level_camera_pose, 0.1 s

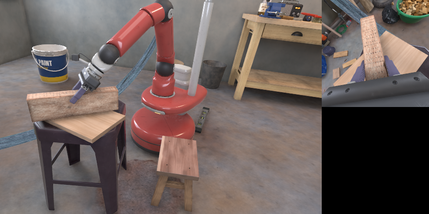R -314 376 716, -60 75 -30, -44 0 90, 49. Camera 935, 5 47 88, 100 -10 0
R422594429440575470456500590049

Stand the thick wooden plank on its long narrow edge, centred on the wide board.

R422595429440575470456500590039
